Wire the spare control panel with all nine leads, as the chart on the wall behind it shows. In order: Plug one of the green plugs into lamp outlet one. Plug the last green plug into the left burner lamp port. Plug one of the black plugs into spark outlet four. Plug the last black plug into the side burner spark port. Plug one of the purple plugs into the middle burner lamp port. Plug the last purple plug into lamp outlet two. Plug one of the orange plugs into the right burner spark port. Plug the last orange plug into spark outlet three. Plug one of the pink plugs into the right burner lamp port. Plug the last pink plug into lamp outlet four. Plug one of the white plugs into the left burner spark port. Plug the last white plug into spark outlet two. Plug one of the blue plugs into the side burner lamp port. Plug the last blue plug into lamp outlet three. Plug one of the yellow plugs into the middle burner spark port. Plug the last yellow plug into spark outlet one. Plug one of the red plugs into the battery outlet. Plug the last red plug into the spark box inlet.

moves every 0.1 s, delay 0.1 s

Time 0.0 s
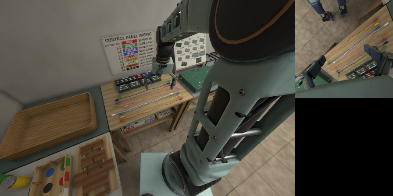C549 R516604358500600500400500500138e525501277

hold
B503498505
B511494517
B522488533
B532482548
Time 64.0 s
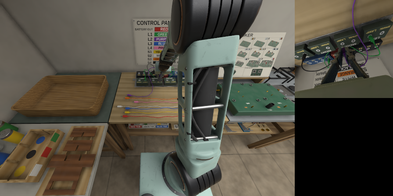C549 R523620409501582557400500502012e519509298

hold
hold
hold
R501504500501500500500
R501507500
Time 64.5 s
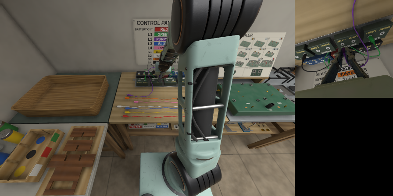C549 R523620409501582557400500502012e519509299

R501508500501500500500
R500507500
R500506500
R500505500
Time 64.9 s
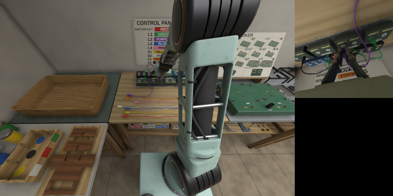C549 R523623409501581558400500502012e520510300

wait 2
R500503500
hold
R500504500
R500508500
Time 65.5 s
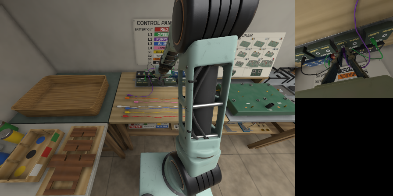C549 R523624409501581559400500502012e520510300

R500512500498500500500
R500514500
R500516499497500500500
R500516498
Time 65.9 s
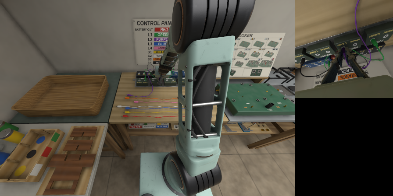C549 R523626409501581559400500502012e520511303

R500511498
R500505499498499500500
R500500499499499500500
R500498499
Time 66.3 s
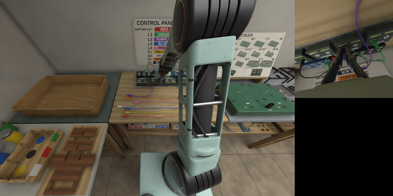C549 R523626409500581559400499501012e521511302

hold
R500500500
R500501500
R500502500
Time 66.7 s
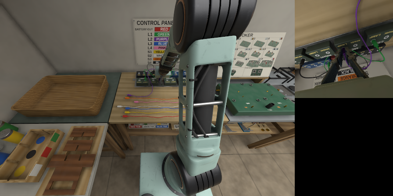C549 R523626409500581559400500501012e521511302

hold
hold
R500502500500500499510
R500502500500500499509
R500501500
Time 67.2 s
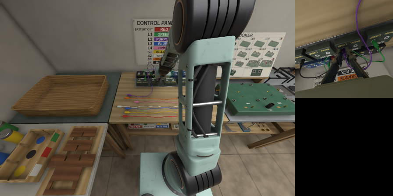C549 R523627409501581559400500501021e520511302

hold
R500495502
R500486507
R500478503499502502500
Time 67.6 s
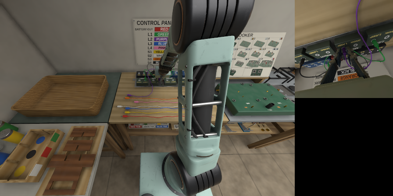C549 R523624410501581559400500501021e520510301

R500471492497504504500
R499471485495506507500
R500475485492509509500
R500481487491511511500
